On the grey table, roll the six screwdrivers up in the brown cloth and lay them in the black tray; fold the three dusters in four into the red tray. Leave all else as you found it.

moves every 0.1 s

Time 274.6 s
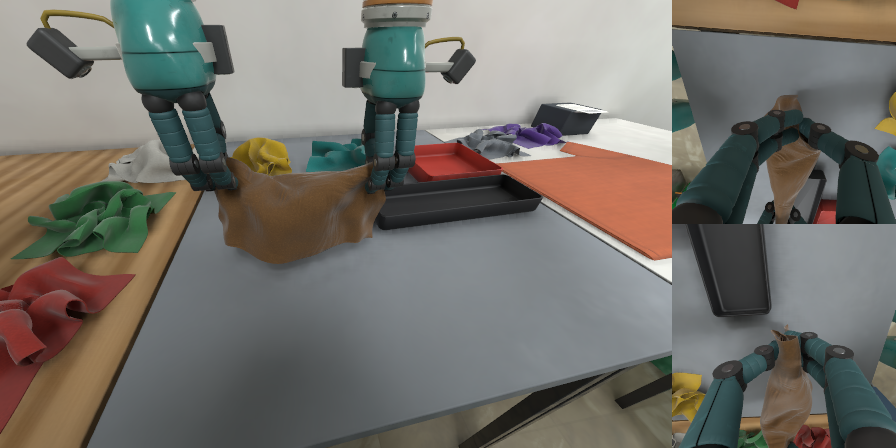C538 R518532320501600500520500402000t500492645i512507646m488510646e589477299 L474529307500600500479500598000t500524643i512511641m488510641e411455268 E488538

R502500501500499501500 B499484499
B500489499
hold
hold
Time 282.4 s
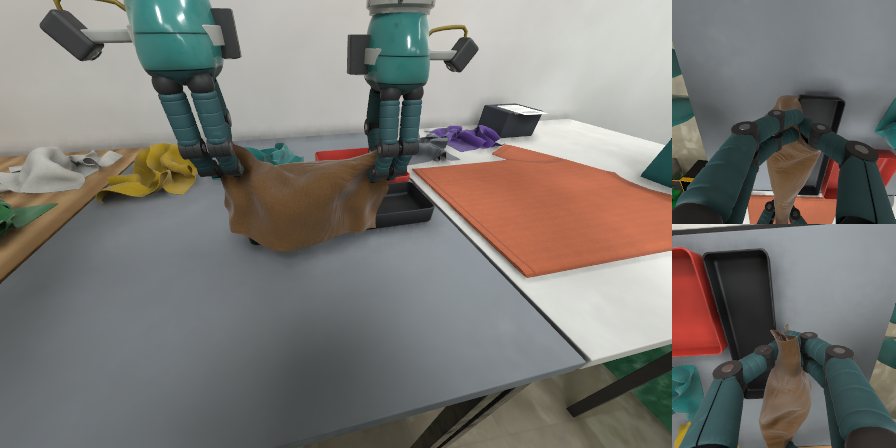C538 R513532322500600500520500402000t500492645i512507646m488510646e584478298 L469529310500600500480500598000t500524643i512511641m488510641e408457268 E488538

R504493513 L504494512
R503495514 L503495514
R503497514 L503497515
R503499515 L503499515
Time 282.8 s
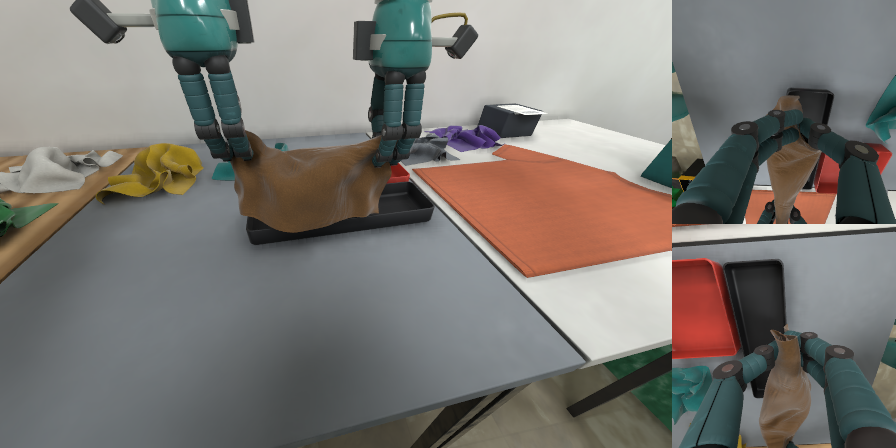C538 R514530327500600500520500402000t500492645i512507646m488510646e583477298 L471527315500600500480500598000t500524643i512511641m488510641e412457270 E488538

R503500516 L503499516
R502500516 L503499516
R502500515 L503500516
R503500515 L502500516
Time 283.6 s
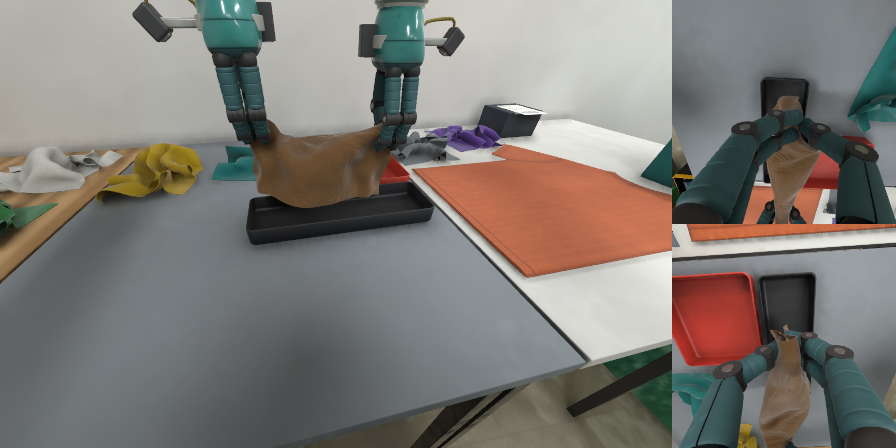C538 R516530342500600500521500402000t500492645i512507646m488510646e578476299 L473527329500600499480501598000t500524643i512511641m488510641e423460274 E488538

R503499515 L502499515
R502500513 L502500513
R501501510 L501500510
R501500508 L501500508
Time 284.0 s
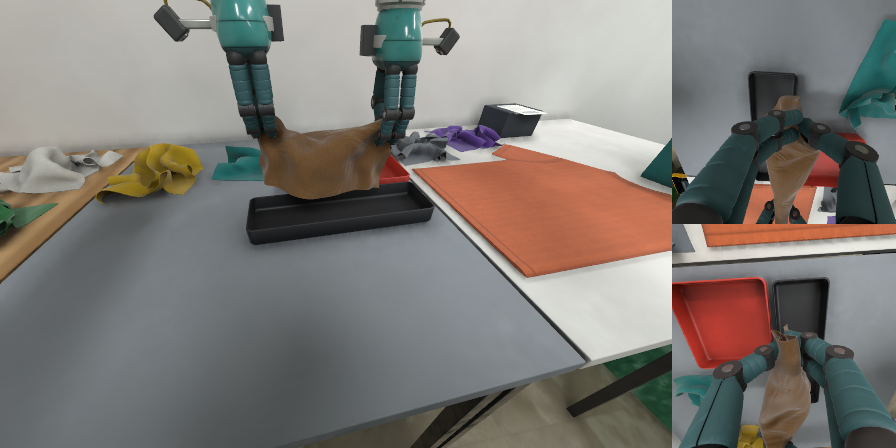C538 R517530347500600500521500402000t500492645i512507646m488510646e575475300 L474527335500600499480501598000t500524643i512511641m488510641e429461276 E488538

R501499506 L501499506501500500500
hold
hold
hold
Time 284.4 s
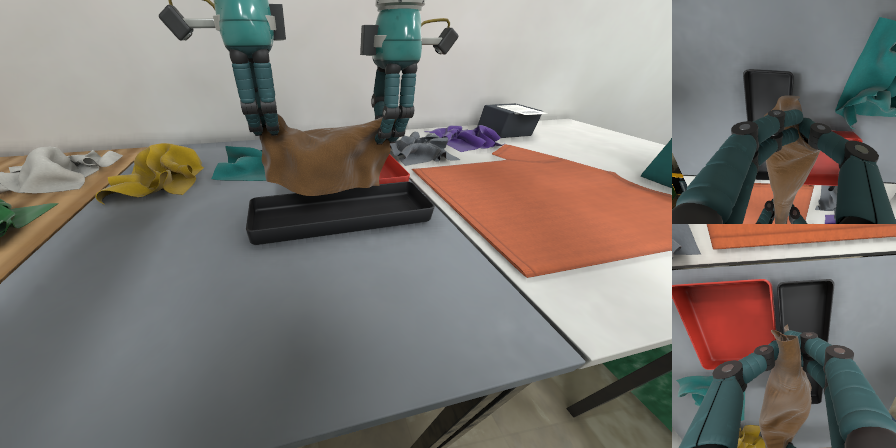C538 R518530349500600500520500402000t500492645i512507646m488510646e575475300 L474526337501600500480500598000t500524643i512511641m488510641e430461276 E488538

hold
L500500500
hold
hold
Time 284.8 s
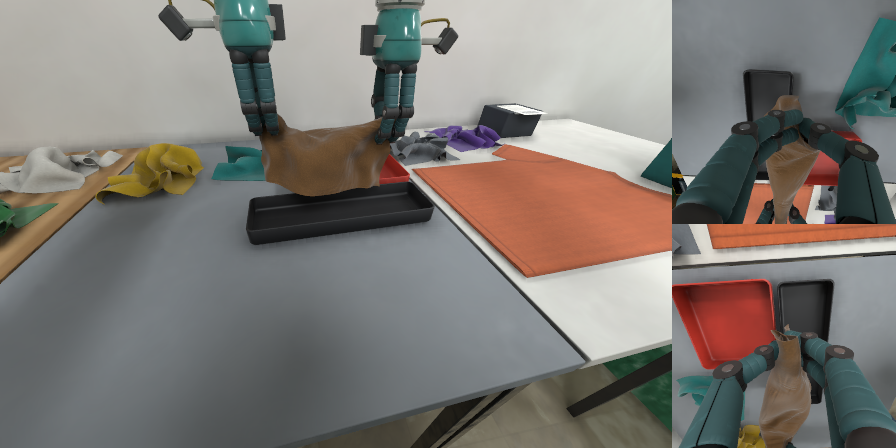C538 R518530349500600500521500402000t500492645i512507646m488510646e575475300 L474526337500600500480500598000t500524643i512511641m488510641e430461276 E488538

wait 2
L500500500
R500501500 L500501501
L499502503
R500503500 L499502505
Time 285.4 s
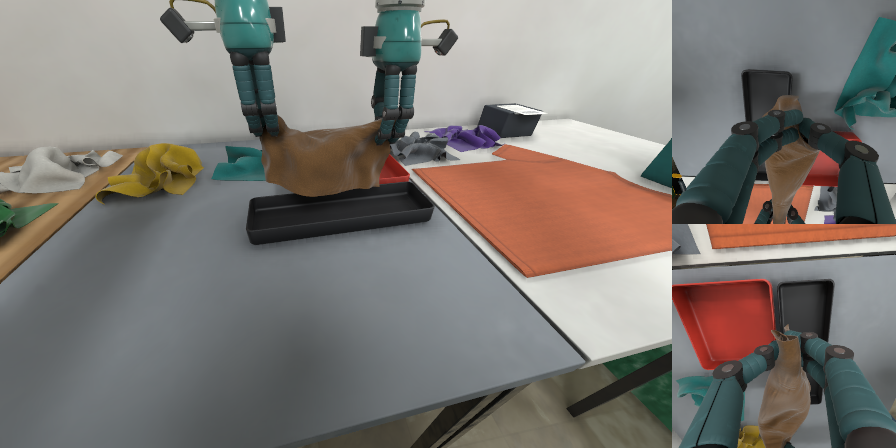C538 R518531349500600500520500402000t500492645i512507646m488510646e575475300 L474527337500600500480500598000t500524643i512511641m488510641e431461276 E488538

R500503499 L499503506
R500504499 L499504506
R501503499 L498503507
R500503499 L498503507
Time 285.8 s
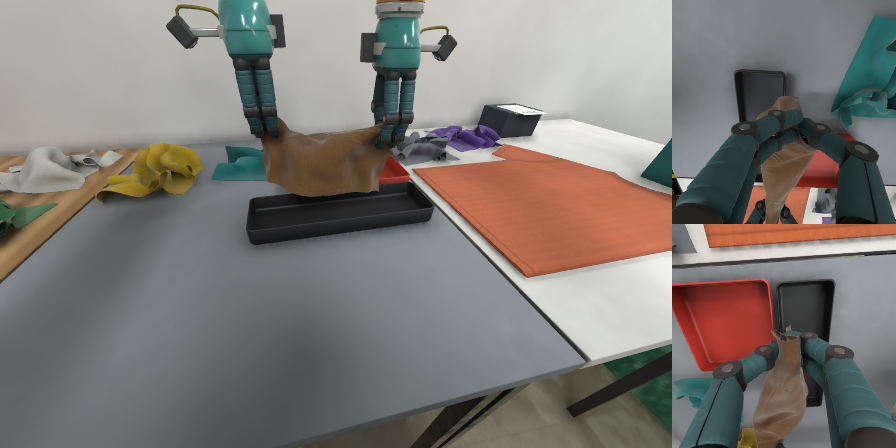C538 R518532348500600500520500402000t500492645i512508646m488510646e575476300 L474529340501600500480500598000t500524643i512511641m488510641e433463277 E488538

R500503500 L499504506
R500505500 L499504506
R501505499 L499504505
R500505499 L499505504
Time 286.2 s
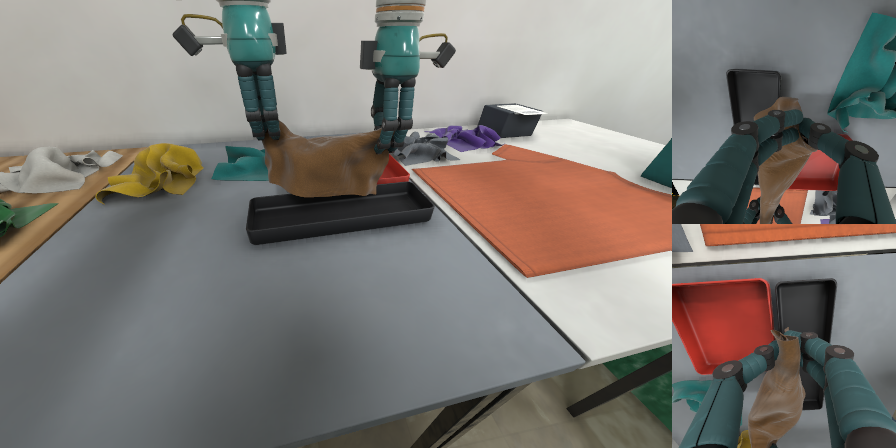C538 R518534348500600500520500402000t500492645i512508646m488510646e575477300 L473530342501600500480500598000t500524643i512511641m488510641e437465277 E488538

R500506499 L499506503
R500507499 L500507501
R500507499 L500507500
R500506499 L500506499
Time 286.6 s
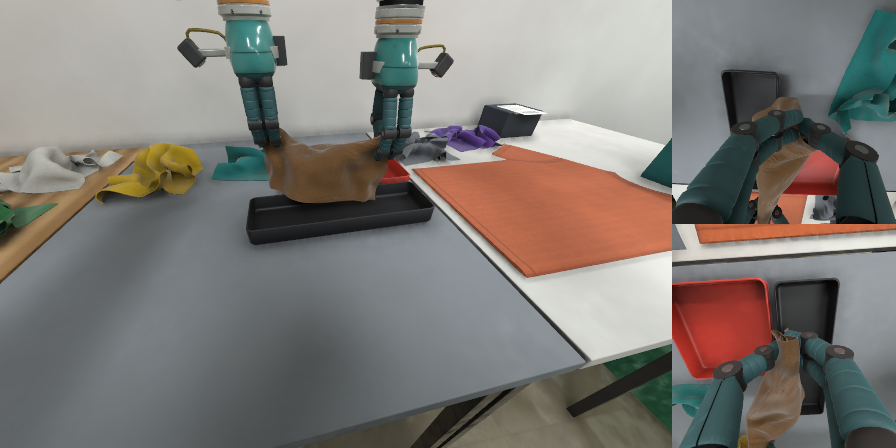C538 R518537348500600500520500402000t500492645i512508646m488510646e575478300 L473533343501600500480500598000t500524643i512511641m488510641e438466277 E488538

R501505498 L500505498
R501504498 L501504496
R501503498 L501504495
R500503498 L501503494
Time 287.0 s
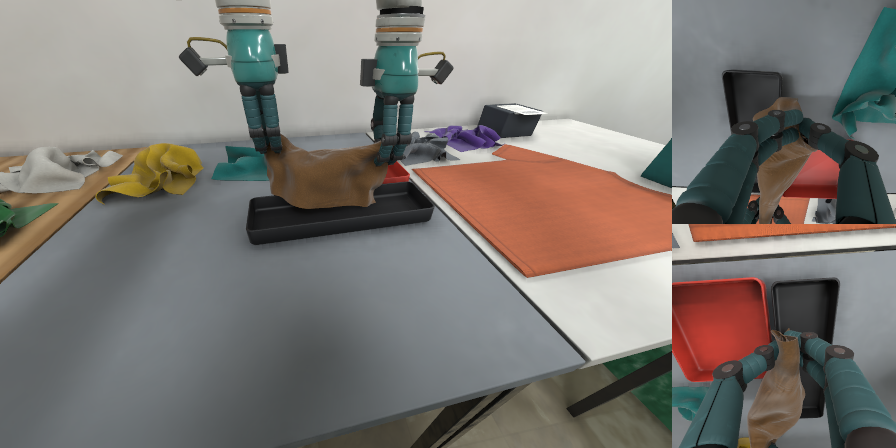C538 R518539347500600500520500402000t500492645i512507646m488510646e576479299 L473536341500600500480500598000t500524643i512511641m488510641e436467277 E488538

R501502498 L501502493
R501502497 L501502492
R501501497 L502502492
R500501497 L502502492
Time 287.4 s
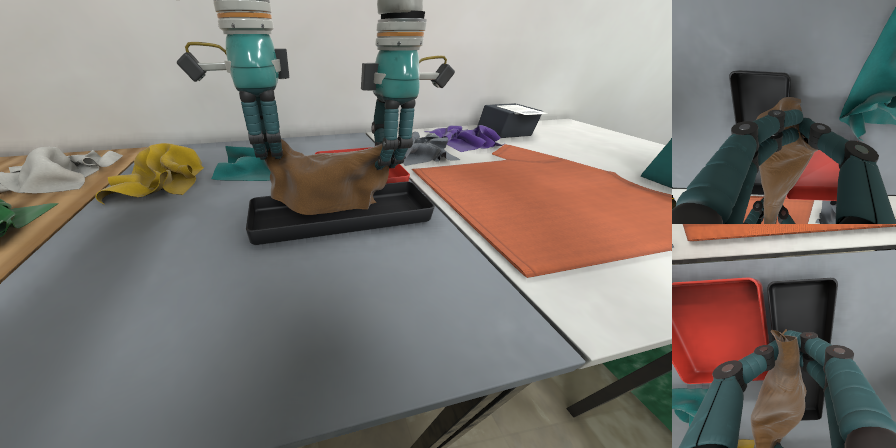C538 R518540346500600500520500402000t500492645i512507646m488510646e577480299 L474536338500600500480500598000t500524643i512511641m488510641e433467277 E488538

R500501498 L501501493
R501502498 L501501493
R501502497 L502501493
L501501494
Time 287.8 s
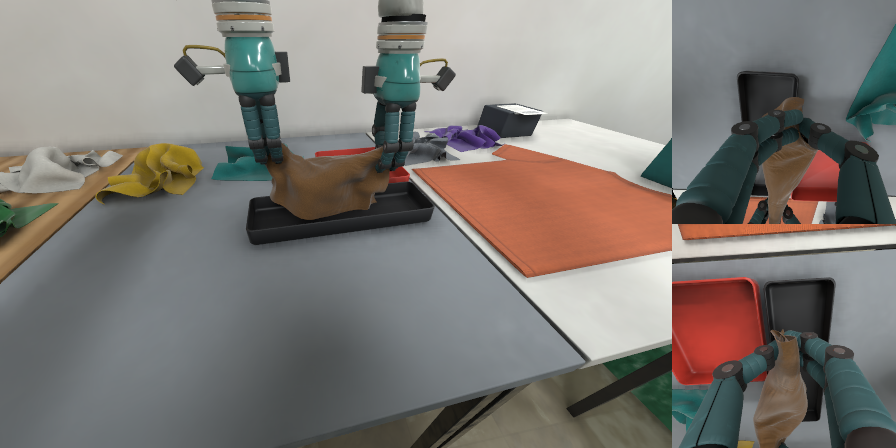C538 R518541345500600500521500402000t500492645i512507646m488510646e578480299 L475537335500600500480500598000t500524643i512511641m488510641e430466276 E488538

R501500498 L501501495
L501501496
R500500499
L500500499
